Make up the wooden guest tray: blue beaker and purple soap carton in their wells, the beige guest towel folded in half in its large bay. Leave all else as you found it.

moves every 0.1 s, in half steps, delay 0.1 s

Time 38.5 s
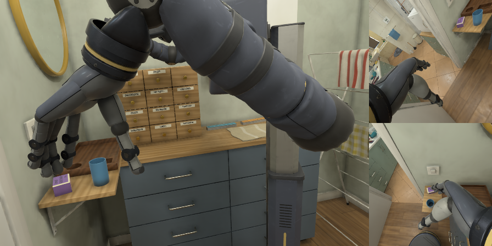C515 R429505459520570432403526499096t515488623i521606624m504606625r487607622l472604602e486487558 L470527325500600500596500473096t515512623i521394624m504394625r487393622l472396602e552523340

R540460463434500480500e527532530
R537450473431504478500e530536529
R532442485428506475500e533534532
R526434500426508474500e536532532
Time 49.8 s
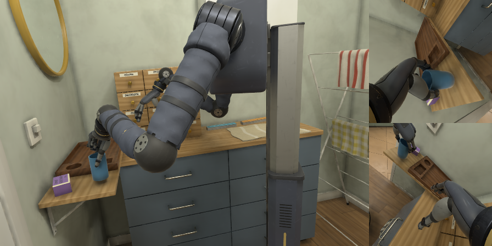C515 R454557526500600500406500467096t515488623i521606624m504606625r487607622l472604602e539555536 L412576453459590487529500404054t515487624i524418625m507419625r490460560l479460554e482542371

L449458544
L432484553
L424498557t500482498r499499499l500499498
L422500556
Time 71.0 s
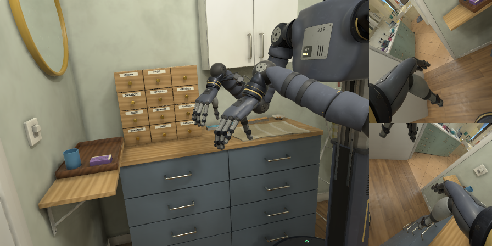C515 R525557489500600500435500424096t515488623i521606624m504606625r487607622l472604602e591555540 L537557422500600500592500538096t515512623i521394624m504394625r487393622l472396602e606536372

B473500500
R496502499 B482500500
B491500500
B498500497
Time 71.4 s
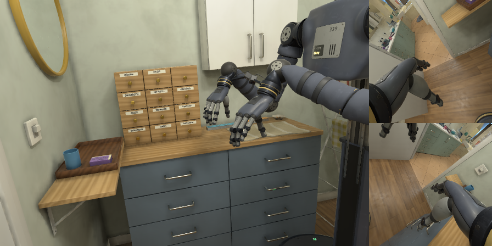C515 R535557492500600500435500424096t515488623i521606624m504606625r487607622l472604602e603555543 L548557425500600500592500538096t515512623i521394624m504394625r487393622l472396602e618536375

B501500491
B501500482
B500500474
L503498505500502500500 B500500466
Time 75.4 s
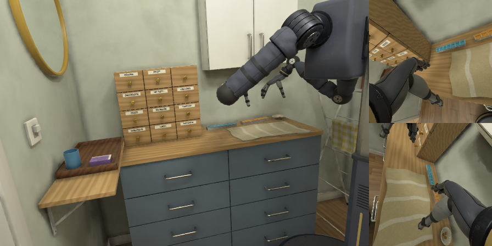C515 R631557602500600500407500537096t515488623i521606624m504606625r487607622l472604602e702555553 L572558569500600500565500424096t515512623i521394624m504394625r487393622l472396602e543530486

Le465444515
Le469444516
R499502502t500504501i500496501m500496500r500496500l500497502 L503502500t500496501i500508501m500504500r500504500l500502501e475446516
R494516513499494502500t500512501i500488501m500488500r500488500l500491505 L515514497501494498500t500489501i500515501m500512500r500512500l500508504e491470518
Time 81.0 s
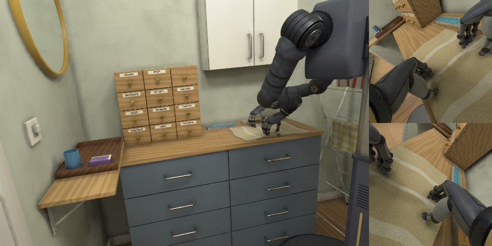C515 R613607621500599488402498482040t515514625i521567626m505571625r488569622l472568609e681543573 L621606581498598520600503493037t515483625i521434626m504427625r488427622l472431609e592543513

Rt500507500i500492500m499496501r500494500l500495500 Lt500494500i500506500m500505500r500506500l500505500
R503510500t500507500i500491499m499496500r500494500l500495500 Lt499494500i500506500m500505500r500506500l501506500
Rt500508500i500490499m499495500r500494500l500495500 Lt499493500i500506500m500505500r500506500l501506500
Rt500503500i500495499m500495500r500494500l500495500 Lt499493499i500507499m500505500r500506499l500506500
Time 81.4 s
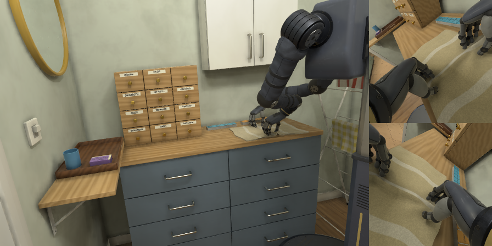C515 R613607621500599487402498482033t515516625i521562627m504566625r488562622l472562609e681543573 L620606581498598520600503493027t516478625i521441626m504432625r488432622l472438609e592543514

Rm500496500r500494500l500495500 L502510501t499493499i500507499m500505500r500506499l500505500
Rm500495500r500494500l500495500 Lt499493499i500506499m500505500r500506500l500505500
Rm500495500r500494499l500495500 L500508500i500505500m500504500l500506500
Rm500495500r500494499l500494500 Lt499494500i500505499m500504500r500505500l500505500
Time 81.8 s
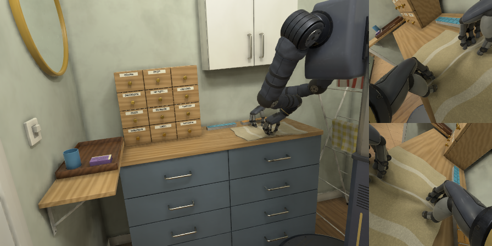C515 R613607620500599487402497482029t515516625i521560627m504561625r488554622l472556609e681543573 L620606581498598521600503493015t516473624i521447626m504437625r488437622l472445609e592543514

Rm500495500r500494500l500494500 Lt499494500i500506499m500505500r500506499l500506500
Rm500495500 Lt499493499r500506499
Rm500495500r500497500 Lt499498499m499504500r500506500
Rm500495500l501499500 Lt499498499m499505500r500505500
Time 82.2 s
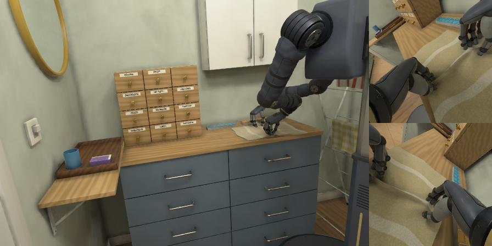C515 R613606620500599487402497482025t515516625i521558626m504556625r488548622l472550609e681543573 L620606581498598521600503493010t516471625i521450625m505441625r488442622l472451610e592543514

R503514503m500494500 Lr500506500
Rt500510499i500498499m500499499r500502500l500502500 Lm500505500r500506499
R504512501t501518497i500494498m500499499r500502500 Lm500505500r500506500
Rt501525495i499490497m500498498l500501500 Li500499500m500505500r500506499
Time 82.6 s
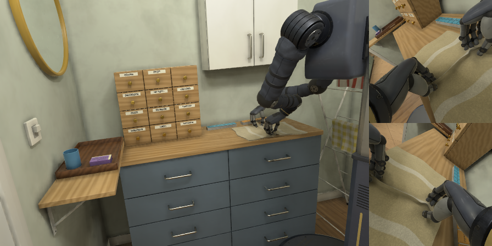C515 R613607620500599487402498482020t515519625i521556625m504551625r488547621l472550609e681543573 L620606581498598521600503493008t516472625i521451625m504446625r488447622l472452609e592543514

R502510501t502525493i499489496m500496498 Lt499492499i500502500m500501500r500506499
Rt502520495m500495499r500499500l500499500 Lt500484496i499506498m501502498r500503499
Rt502519495i499490497m500494499l500498500 Lt501477493i499511496m501504498r501503498
R502510501 L503508497t501475492i499512495m500505498r501504498
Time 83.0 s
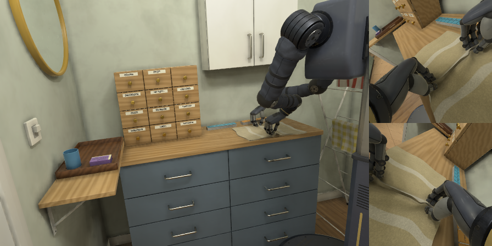C515 R613607620500599487402498482005t514531623i521552624m504550624r488548621l472550609e681543573 L620606581498598521600503493006t517470625i521451625m504447625r487451622l472452609e592543514

Rt503518495i499489497m501494499r500499500 Lr501503499
Rt503520494i500489496m501493498 Lt500476492m500506497
Ri500489496 L501508498t499476492m501507498
Rt503521494i499489496
Rm500493497
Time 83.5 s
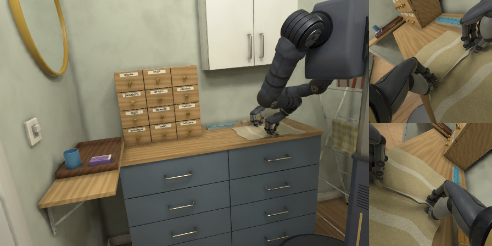C515 R613607620500599487402497482004t514530624i522550625m504549625r488547621l472549609e681543573 L620606581498598521600503493003t519468625i524452625m504448625r488453621l472452609e592543513

R510496500500506497500t503522493i498489495 L501492498498506499500t499475491i495512495m500506497
R517476501501514496500t503523493i499488495 L504472498497514497500
R524450502503522497500 L504448498498522496500
R530428498503526497500 L503432497499528494500
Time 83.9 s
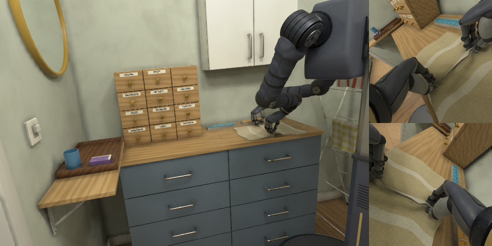C515 R615605620501599487401499487004t513531624i520550625m503549626r488547622l472549609e685545571 L621603581500598520599502488002t516468625i519451625m504450625r488453621l472452609e589543513

R531422497503528497500i499487495 L502428494499530494500m500504498e445478505
R528428497504530495500 L501430496498530496500e450474508
R530436498502530494500t504523492m501492496 L501438498498530496500e454476507
R530440498501530496500t504524492 L503444500499530494500e458478505
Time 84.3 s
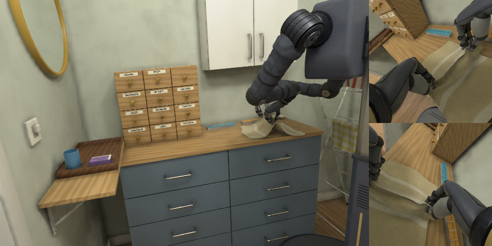C515 R621589620501599490400502508003t513530625i522548625m503549626r488547622l472549609e695549566 L622588580508598518594499467002t516468625i517450625m504452624r488453621l472452609e578539514

R528444497501530496500i497488495 L504448501499530494500e462478503
R527450496502530494500 L503452500501530496500e465476502
R527456496504530495500t505525492 L501458498501530496500
R527460496504528495500 L500464500500530497500
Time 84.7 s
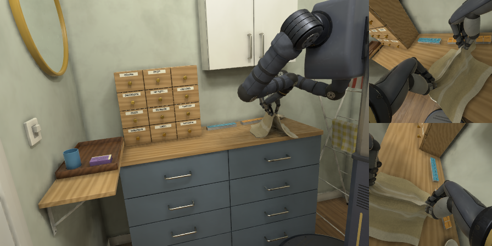C515 R627577619503600490405505530003t511530625i519548625m503548626r488548622l472549609e700551563 L623576580515598516584496446001t516468625i517451625m504452624r488453621l472452609e569534515

R527462496502528494500 L500464503500528497500
R527464496502530494500 L503464503499528494500
R527464496502530494500 L502466501499530494500
R525464494502528494500 L502466501500530497500
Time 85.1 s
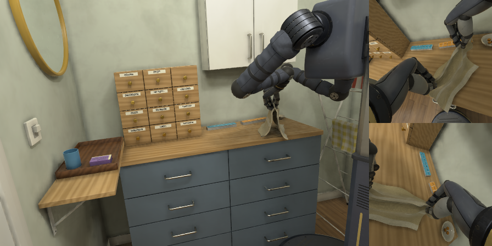C515 R633569618504600492414508550003t510530625i518547624m503549626r487548622l472549609e702552560 L623568580521597512570493429001t517468625i517451625m504453623r488453621l472452609e562529514

R525464494502528494500 L502464501500530497500e469472501
R527464496502530494500 L502466501501530496500e467470499
R527464496504530495500 L502466501501530496500
R524464496504528495500 L502466501499530494500
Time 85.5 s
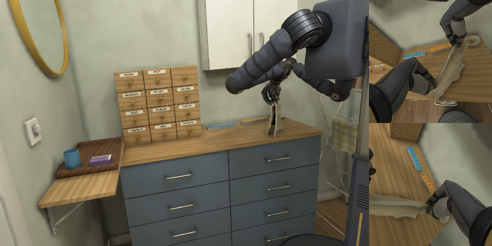C515 R639561617506600493427510568003t509530625i518547624m503549626r487548622l472549609e703553559 L624560581526596507552492415001t517468625i517451625m504453623r488453621l472452609e556523514

R521470496501524496500 L502470501500524497500
R515476497501518496500 L500478500500518497500
R508486499503510497500 L501488498500512497500
R504494501
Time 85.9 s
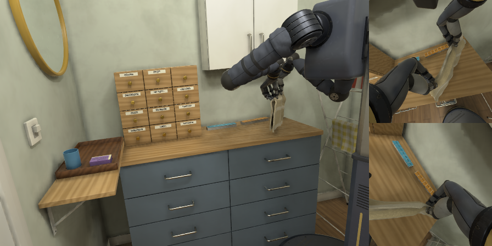C515 R643554615508599493441510580003t509529625i518546624m503549626r487548622l472549609e702553559 L625554581529596502535491407001t518468625i517451625m504453623r488453621l472452609e551519513

hold
hold
hold
R500500503500500500500
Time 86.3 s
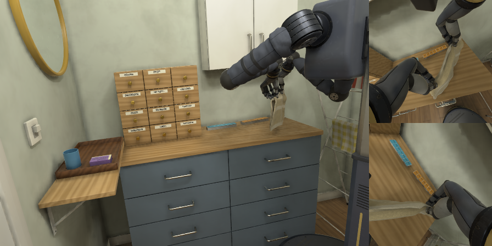C515 R644554615508599493443510581003t509529625i518546624m503549626r487548622l472549609e702553559 L625553581530595502533491406001t518468625i517451625m504453623r488453621l472452609e551519513

L498502499
B500500501
B500500506
B500500513
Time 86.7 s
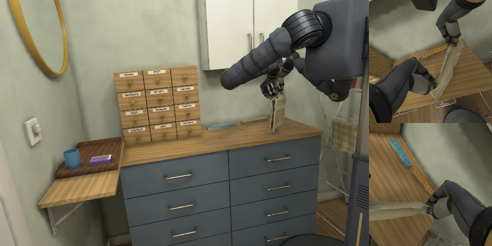C515 R644554615508599493443510581003t509529625i518546624m503549626r487548622l472549609e701553559 L625553581530595502533491406001t518468625i517451625m504453623r488453621l472452609e551519513

B500500520
R497500500 B500500526
B500500532
R497500500 B500500538
